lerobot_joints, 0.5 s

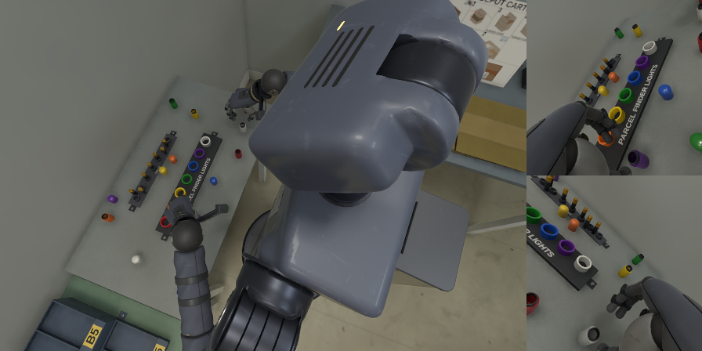R joints -19 42 -2 127 32 -62 12, 390 -282 952, 1 0 -100, 97 26 1, 41, tips 15 19 124, 24 74 125, 6 75 125, -10 40 66, -21 39 60. L joints 5 36 -43 130 14 -72 26, 370 96 951, 0 1 -100, -86 50 0, 38, tips 15 -20 124, 23 -73 125, 6 -74 125, -10 -40 66, -21 -39 59. Torso joints 855. Base. Camera 96 153 1777, 14 -31 -94, -90 -44 0
{"right_j1.pos": -19.4, "right_j2.pos": 42.2, "right_j3.pos": -2.0, "right_j4.pos": 127.3, "right_j5.pos": 31.5, "right_j6.pos": -61.5, "right_j7.pos": 12.0, "right_grip.pos": 42, "right_thumb_x.pos": 15.1, "right_thumb_y.pos": 18.9, "right_thumb_z.pos": 124.4, "right_index_x.pos": 23.9, "right_index_y.pos": 74.3, "right_index_z.pos": 125.5, "right_middle_x.pos": 6.0, "right_middle_y.pos": 74.9, "right_middle_z.pos": 125.4, "right_ring_x.pos": -9.9, "right_ring_y.pos": 40.0, "right_ring_z.pos": 66.1, "right_little_x.pos": -21.1, "right_little_y.pos": 39.3, "right_little_z.pos": 59.6, "left_j1.pos": 4.9, "left_j2.pos": 35.6, "left_j3.pos": -43.0, "left_j4.pos": 129.8, "left_j5.pos": 13.8, "left_j6.pos": -72.0, "left_j7.pos": 26.1, "left_grip.pos": 40, "left_thumb_x.pos": 15.2, "left_thumb_y.pos": -20.3, "left_thumb_z.pos": 124.0, "left_index_x.pos": 23.4, "left_index_y.pos": -73.5, "left_index_z.pos": 125.0, "left_middle_x.pos": 5.8, "left_middle_y.pos": -74.0, "left_middle_z.pos": 124.9, "left_ring_x.pos": -9.9, "left_ring_y.pos": -39.8, "left_ring_z.pos": 66.0, "left_little_x.pos": -21.4, "left_little_y.pos": -39.0, "left_little_z.pos": 59.4, "t1.pos": 855.3, "forward.pos": 0.0, "left.pos": 0.0, "turn_left.pos": 0.0}

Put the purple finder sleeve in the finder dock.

{"right_j1.pos": -19.7, "right_j2.pos": 41.2, "right_j3.pos": -3.2, "right_j4.pos": 125.1, "right_j5.pos": 30.3, "right_j6.pos": -59.1, "right_j7.pos": 11.1, "right_grip.pos": 43, "right_thumb_x.pos": 15.1, "right_thumb_y.pos": 18.9, "right_thumb_z.pos": 124.4, "right_index_x.pos": 23.3, "right_index_y.pos": 74.8, "right_index_z.pos": 125.4, "right_middle_x.pos": 6.0, "right_middle_y.pos": 74.9, "right_middle_z.pos": 125.2, "right_ring_x.pos": -9.9, "right_ring_y.pos": 40.0, "right_ring_z.pos": 65.9, "right_little_x.pos": -21.1, "right_little_y.pos": 38.8, "right_little_z.pos": 59.9, "left_j1.pos": 3.8, "left_j2.pos": 35.6, "left_j3.pos": -43.5, "left_j4.pos": 127.6, "left_j5.pos": 12.6, "left_j6.pos": -69.0, "left_j7.pos": 25.9, "left_grip.pos": 43, "left_thumb_x.pos": 15.1, "left_thumb_y.pos": -18.4, "left_thumb_z.pos": 124.4, "left_index_x.pos": 23.8, "left_index_y.pos": -74.8, "left_index_z.pos": 125.3, "left_middle_x.pos": 5.8, "left_middle_y.pos": -75.0, "left_middle_z.pos": 125.4, "left_ring_x.pos": -9.9, "left_ring_y.pos": -40.0, "left_ring_z.pos": 66.3, "left_little_x.pos": -21.3, "left_little_y.pos": -38.9, "left_little_z.pos": 59.4, "t1.pos": 855.3, "forward.pos": 0.0, "left.pos": 0.0, "turn_left.pos": 0.0}
